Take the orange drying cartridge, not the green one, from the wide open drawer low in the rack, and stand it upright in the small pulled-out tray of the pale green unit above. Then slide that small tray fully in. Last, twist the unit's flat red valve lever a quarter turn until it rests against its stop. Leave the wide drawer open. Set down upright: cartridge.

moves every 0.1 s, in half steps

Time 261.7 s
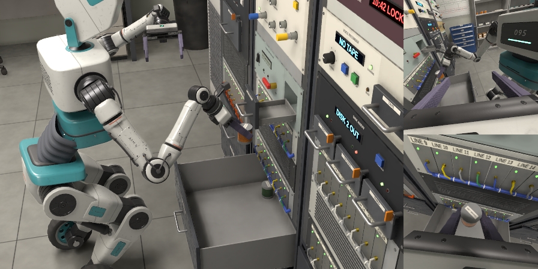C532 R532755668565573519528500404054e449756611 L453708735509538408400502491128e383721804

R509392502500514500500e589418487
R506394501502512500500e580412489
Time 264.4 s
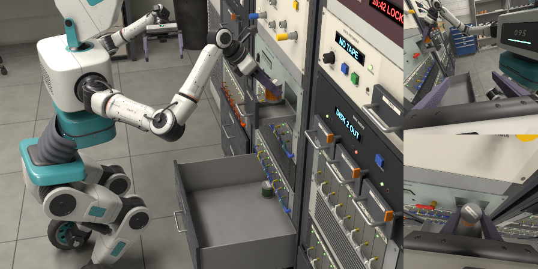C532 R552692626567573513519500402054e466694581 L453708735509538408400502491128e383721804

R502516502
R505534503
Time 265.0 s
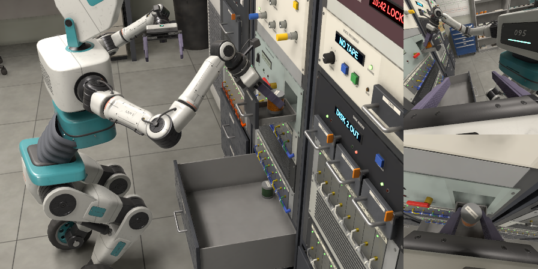C532 R554703626567573513519500402054e463697578 L453708735509538408400502491128e383721804

R508520500
R504512501
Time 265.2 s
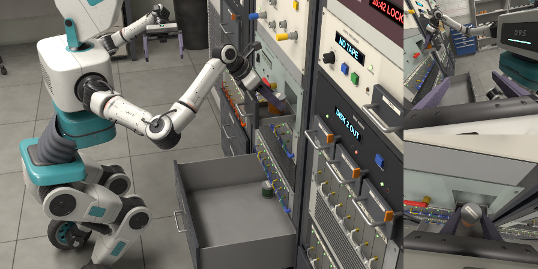C532 R555705626567573513519500402054e463698578 L453708735509538408400502491128e383721804

R502506500
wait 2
R502502500500500500520
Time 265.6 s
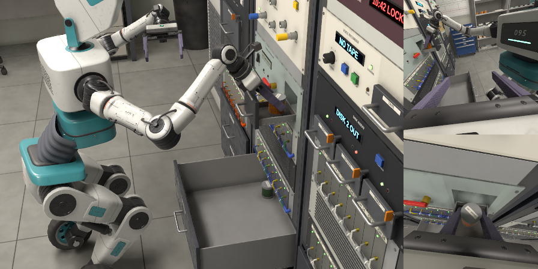C532 R555705626567573513519500402054e463698577 L453708735509538408400502491128e383721804

hold
hold
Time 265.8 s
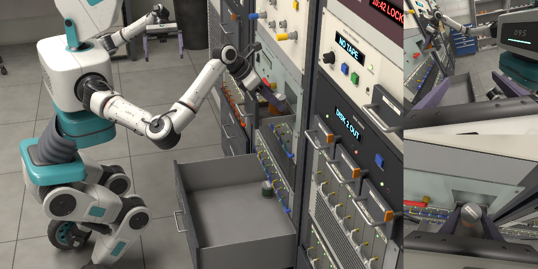C532 R555705626567574513519500402069e463698578 L453708735509538408400502491128e383721804

R500502500
hold
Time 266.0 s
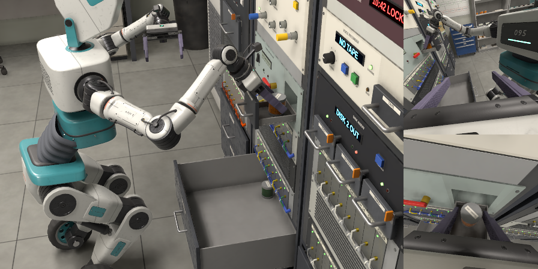C532 R555706626567573513519500402074e463698577 L453708735509538408400502491128e383721804

hold
R494488499
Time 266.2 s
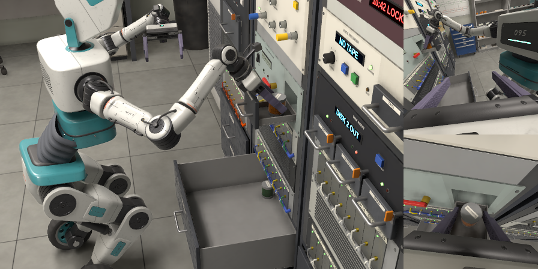C532 R555706626567573513519500402074e463698577 L453708735509538408400502491128e383721804

R483466497500502498500
R470442494499504496500
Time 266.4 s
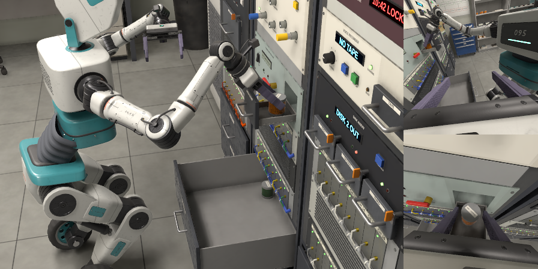C532 R552701626568573512518500402074e463698577 L453708735509538408400502491128e383721804

R460424492501504496500
R447422489501506494500
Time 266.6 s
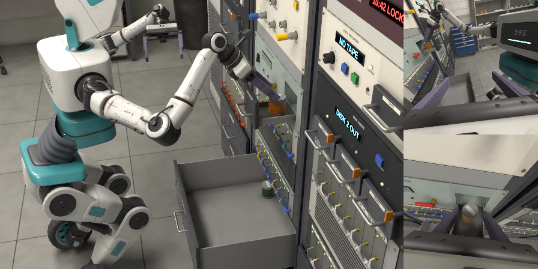C532 R548692625569571511517500401074e463696577 L453708735509538408400502491128e383721804

R434432485500510492500
R421452482501512487500
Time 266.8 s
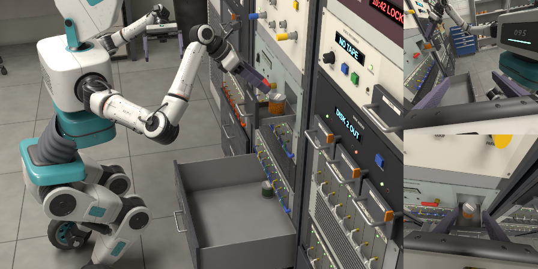C532 R540685623573568509512499401074e462694576 L453708735509538408400502491128e383721804

R410474482501512485500
R414504481501514485500
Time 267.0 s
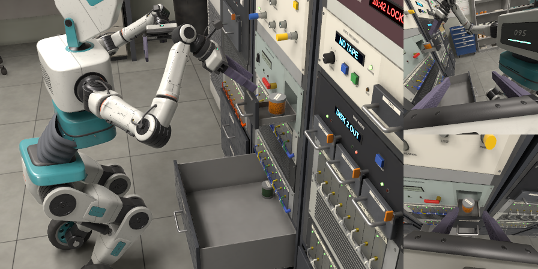C532 R530683621577563505507499400074e456693571 L453708735509538408400502491128e383721804

R432538486503516485500
R455562491501512487500
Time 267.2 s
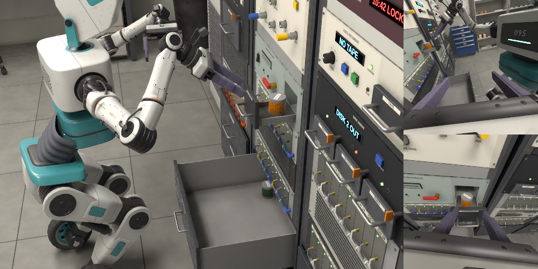C532 R523688620581558501501500400074e447692564 L453708735509538408400502491128e383721804

R483570495501506494500
R500560500502504498500
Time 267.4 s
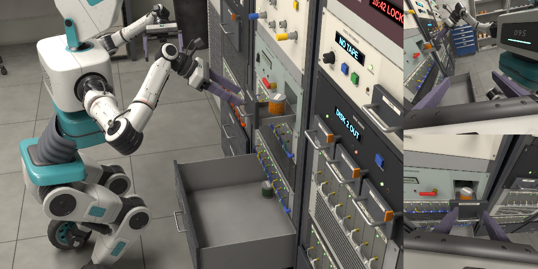C532 R522695619583556499499500400074e437690559 L453708735509538408400502491128e383721804

R502538502
R500518502500500500500
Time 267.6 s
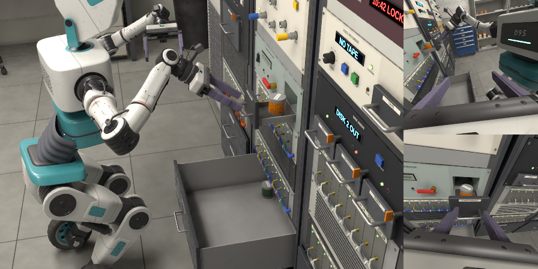C532 R522699620583556499498500400074e435689558 L453708735509538408400502491128e383721804

hold
R500502500
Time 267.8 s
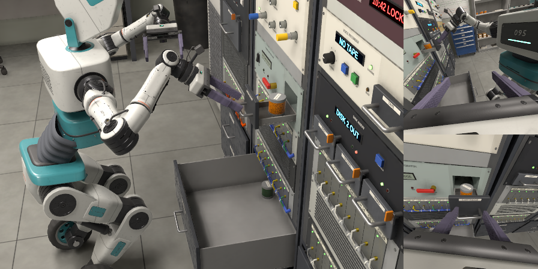C532 R522699620583556499498500400074e434689558 L453708735509538408400502491128e383721804

hold
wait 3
R502500498
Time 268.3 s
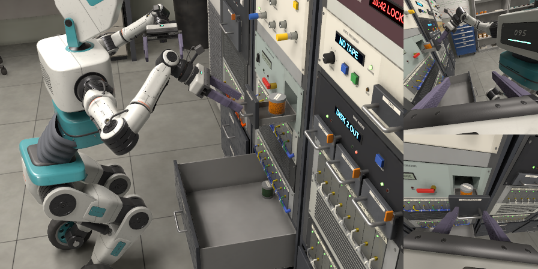C532 R522699620583556499498500400074e434689558 L453708735509538408400502491128e383721804

hold
hold
hold
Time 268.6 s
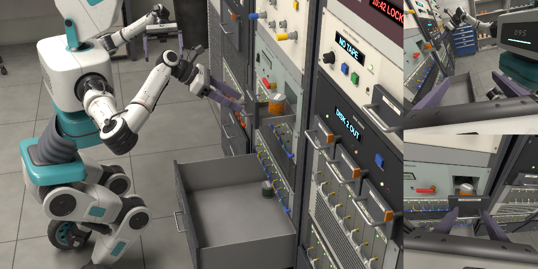C532 R522699619583556499498500400074e434688558 L453708735509538408400502491128e383721804

R515500501
R529500504
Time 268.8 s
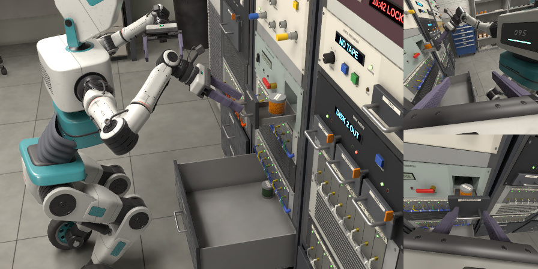C532 R523699619583556499498500400074e435689558 L453708735509538408400502491128e383721804

R540500508
R545500509
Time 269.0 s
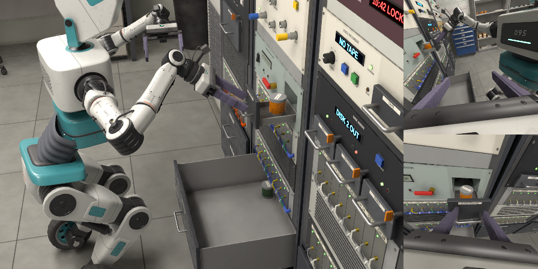C532 R528699620583556499499500400074e439690560 L453708735509538408400502491128e383721804

R553500509
R557500510
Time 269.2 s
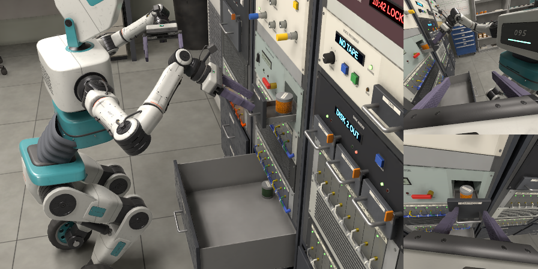C532 R533699621583556499499500400074e444692562 L453708735509538408400502491128e383721804

R560500512
R560500512
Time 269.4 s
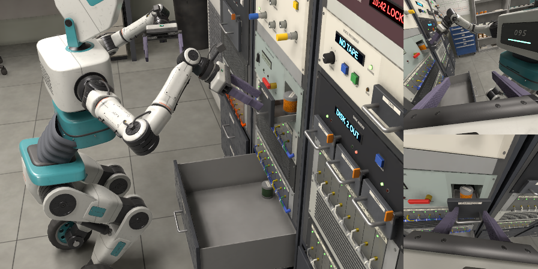C532 R538699622583556499499500400074e449695566 L453708735509538408400502491128e383721804

R560500512e541514528
R557500510e537508529
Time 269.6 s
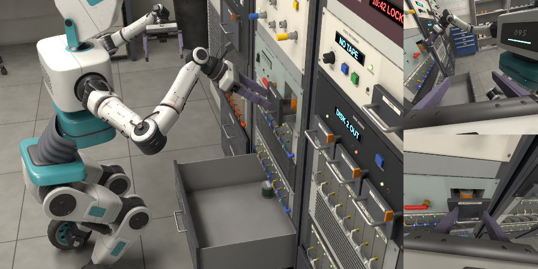C532 R546699624583556499498500400074e454696569 L453708735509538408400502491128e383721804

R547498509
R534498507
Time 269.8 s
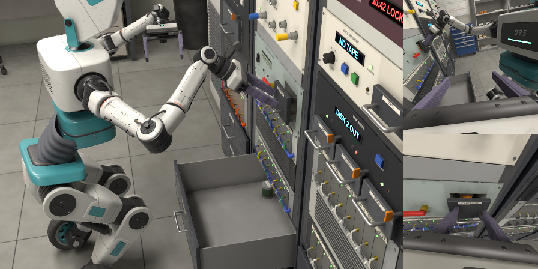C532 R551699625583556499499500400074e458697572 L453708735509538408400502491128e383721804

R524500505
R519500504
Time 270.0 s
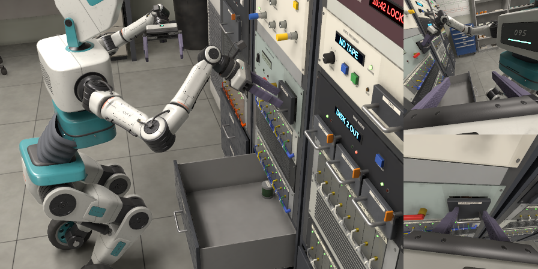C532 R554699625583556499498500400074e459698574 L453708735509538408400502491128e383721804

R517500503
R515500503
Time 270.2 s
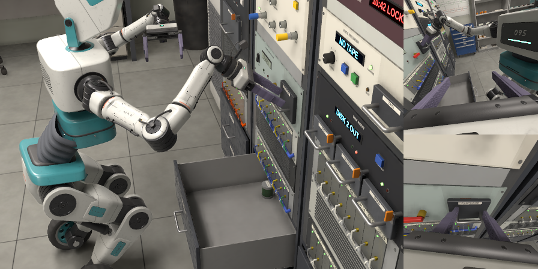C532 R556699626583556499499500400073e460698575 L453708735509538408400502491128e383721804

R513500501
hold
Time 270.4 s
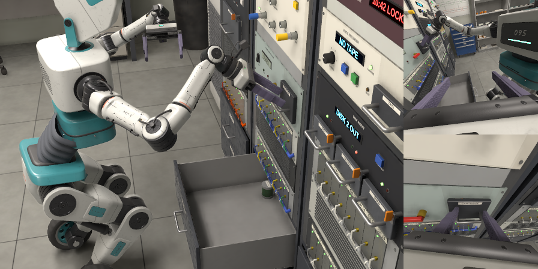C532 R556699626582557499499499400073e460698575 L453708735509538408400502491128e383721804

hold
R494494501493502495475
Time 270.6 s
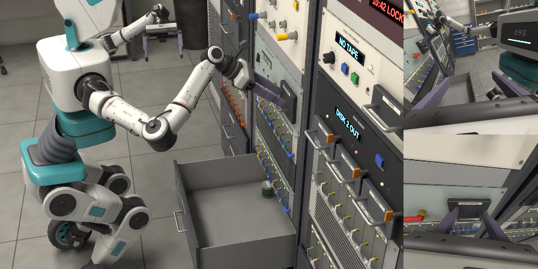C532 R556699626582557500500499400073e460698575 L453708735509538408400502491128e383721804

R474488503482500494500
R455488509474496493500
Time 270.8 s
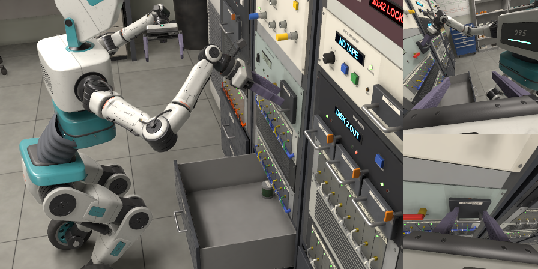C532 R554698626584555496500493400074e460698575 L453708735509538408400502491128e383721804

R451490512470494492500
R462500524466492493500
